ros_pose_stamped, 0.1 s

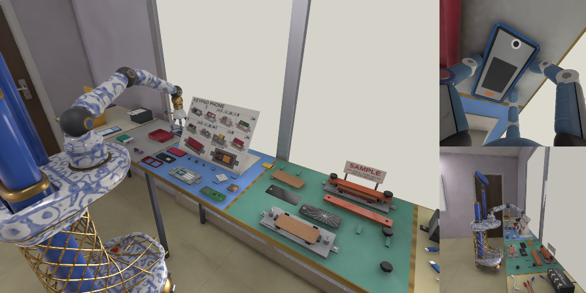R 672 79 15, 4 -1 -100, 98 -20 4, 74, tips 0 -60 146, 32 19 146, -32 20 147. Base. Camera -285 -901 623, 71 51 -48, 57 -82 -3
pose: {position: {x: 0.6717, y: 0.0790, z: 0.0151}, orientation: {x: 0.776, y: 0.631, z: 0.013, w: 0.014}}
gripper: {position: 0.0744}
thumb: {thumb_x: 0.0000, thumb_y: -0.0599, thumb_z: 0.1460}
index: {index_x: 0.0323, index_y: 0.0190, index_z: 0.1465}
middle: {middle_x: -0.0324, middle_y: 0.0203, middle_z: 0.1474}
base: {forward: 0.0000, left: 0.0000, turn_left: 0.000}

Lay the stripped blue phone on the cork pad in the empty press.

pose: {position: {x: 0.6713, y: 0.0801, z: 0.0131}, orientation: {x: 0.776, y: 0.631, z: 0.014, w: 0.013}}
gripper: {position: 0.0190}
thumb: {thumb_x: 0.0000, thumb_y: -0.0279, thumb_z: 0.1420}
index: {index_x: 0.0003, index_y: 0.0000, index_z: 0.1315}
middle: {middle_x: -0.0024, middle_y: 0.0013, middle_z: 0.1324}
base: {forward: 0.0000, left: 0.0001, turn_left: 0.000}
